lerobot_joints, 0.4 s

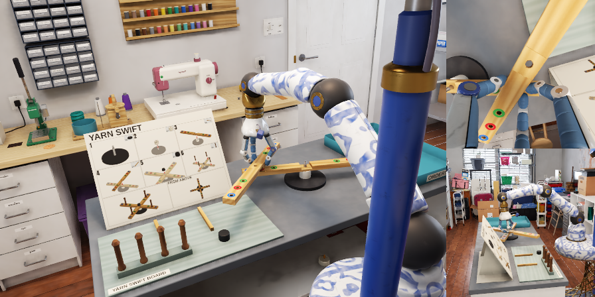R joints -12 43 9 58 -3 85 -36, 589 173 113, -10 2 -99, 56 82 -4, 28, tips 0 -34 147, 10 11 142, -11 12 142. Torso joints 466. Base. Camera -421 426 641, 90 -13 -42, -18 -98 -8
{"j1.pos": -12.3, "j2.pos": 43.1, "j3.pos": 9.2, "j4.pos": 58.0, "j5.pos": -3.3, "j6.pos": 84.6, "j7.pos": -35.7, "grip.pos": 19, "thumb_x.pos": 0.0, "thumb_y.pos": -34.1, "thumb_z.pos": 146.6, "index_x.pos": 10.4, "index_y.pos": 11.4, "index_z.pos": 142.1, "middle_x.pos": -10.6, "middle_y.pos": 11.7, "middle_z.pos": 141.7, "t1.pos": 465.8, "forward.pos": 0.0, "left.pos": 0.0, "turn_left.pos": 0.0}

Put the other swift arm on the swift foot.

{"j1.pos": -1.7, "j2.pos": 48.6, "j3.pos": 11.2, "j4.pos": 47.9, "j5.pos": -8.7, "j6.pos": 90.3, "j7.pos": -66.8, "grip.pos": 9, "thumb_x.pos": 0.0, "thumb_y.pos": -4.3, "thumb_z.pos": 134.2, "index_x.pos": 12.9, "index_y.pos": -8.8, "index_z.pos": 137.1, "middle_x.pos": -12.6, "middle_y.pos": -9.6, "middle_z.pos": 136.5, "t1.pos": 465.9, "forward.pos": 0.0, "left.pos": -0.1, "turn_left.pos": 0.0}
